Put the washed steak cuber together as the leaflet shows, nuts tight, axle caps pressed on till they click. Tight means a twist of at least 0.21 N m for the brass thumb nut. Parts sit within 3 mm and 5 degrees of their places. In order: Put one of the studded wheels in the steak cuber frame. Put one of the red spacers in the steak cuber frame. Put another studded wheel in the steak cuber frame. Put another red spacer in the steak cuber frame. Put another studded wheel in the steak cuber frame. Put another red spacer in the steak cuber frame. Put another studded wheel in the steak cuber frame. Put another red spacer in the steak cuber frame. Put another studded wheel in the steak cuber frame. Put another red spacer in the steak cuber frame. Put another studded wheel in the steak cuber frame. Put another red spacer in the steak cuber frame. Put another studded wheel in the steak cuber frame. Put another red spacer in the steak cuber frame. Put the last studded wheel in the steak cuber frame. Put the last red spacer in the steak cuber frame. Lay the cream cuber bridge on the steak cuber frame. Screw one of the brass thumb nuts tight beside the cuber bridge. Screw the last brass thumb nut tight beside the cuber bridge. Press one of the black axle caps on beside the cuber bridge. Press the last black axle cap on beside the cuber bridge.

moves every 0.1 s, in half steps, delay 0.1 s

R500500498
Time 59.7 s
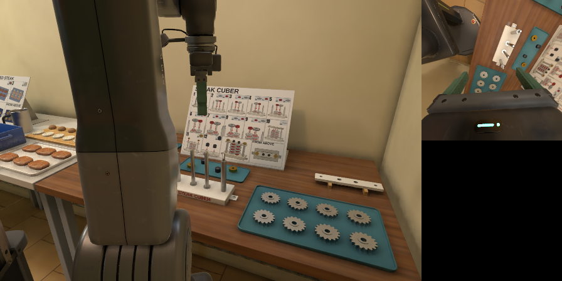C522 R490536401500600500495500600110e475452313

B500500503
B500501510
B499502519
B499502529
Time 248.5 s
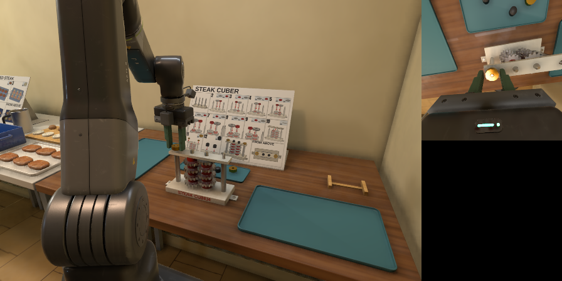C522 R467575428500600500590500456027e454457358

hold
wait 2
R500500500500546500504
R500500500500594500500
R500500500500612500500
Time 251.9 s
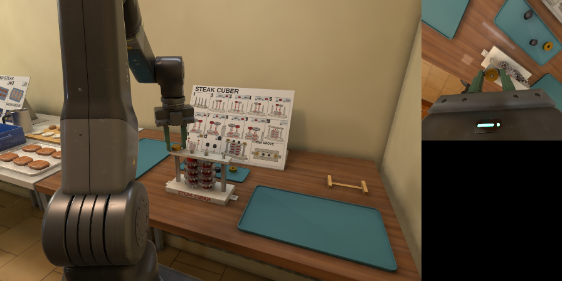C522 R467575428500600500594500533036e454457358

R500498498500412498500
R500500498500392498500
R500500498500388500500
R500498498500388500500
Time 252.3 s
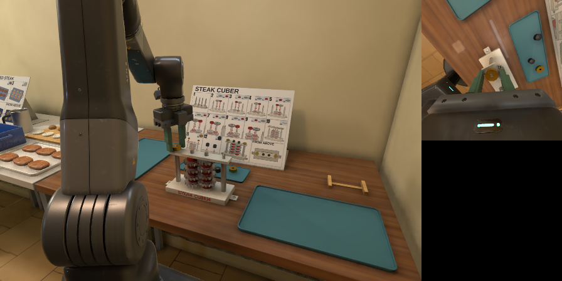C522 R467575428500600501555499583036e454457358

R500498500500388500500
R500500500500388500500
R500500498500388500500
R500500498500388500500
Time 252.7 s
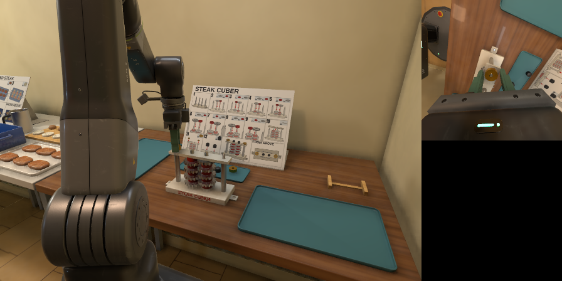C522 R467575428500600501474499597036e454457358

R500498498500388498500
R500498498500388498500
R500500498500388500500
R500500498498388500500
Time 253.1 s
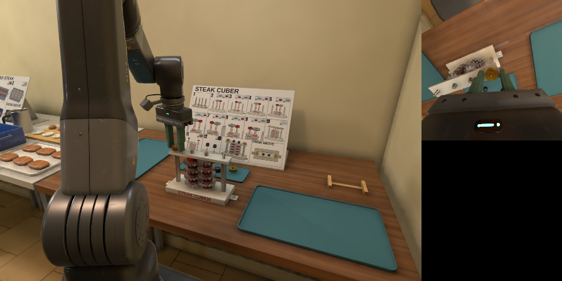C522 R467575428500600501411500545036e454457358

R500498500500388500500
R500498500500388500500
R502500498500388498500
R500500498500388498500
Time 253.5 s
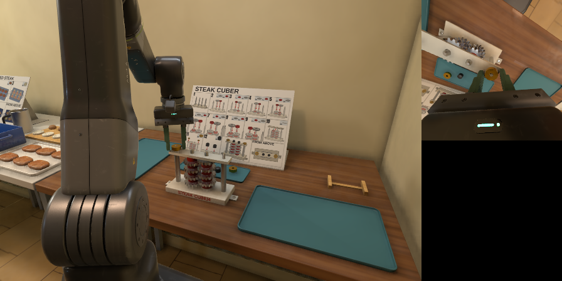C522 R467575428500600500407500463036e454457358

R500498498500388500500
R500498498500388500500
R500500498500388500500
R500500498500388500500
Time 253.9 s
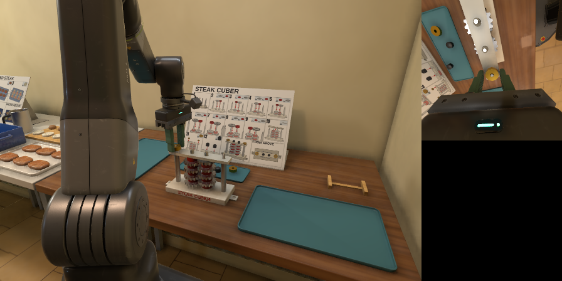C522 R467575428500600500467500406036e454457358

R500498498500388500500
R500498498500388498500
R500500500500388498500
R500500500500388500500
